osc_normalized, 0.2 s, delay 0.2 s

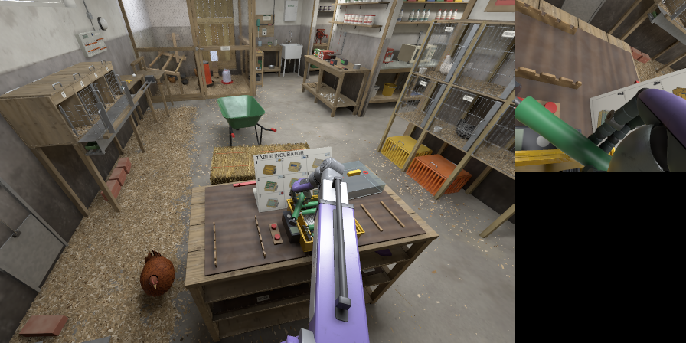R 584 -217 1031, -3 -11 -99, 66 74 -10, 19, tips 15 31 122, 24 65 123, 7 65 123, -8 29 64, -17 31 57. Base. Camera 38 145 1696, 75 -23 -62, -29 -96 0

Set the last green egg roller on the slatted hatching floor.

[-0.038, -0.114, -0.023, 0.026, 0.007, -0.225, 0.91, 0.000, 0.000, 0.000, 0.000, 0.000, 0.000, 0.000, 0.000, 0.000, 0.000, 0.000, 0.000, 0.000, 0.000, 0.000, 0.000, 0.000, 0.000]
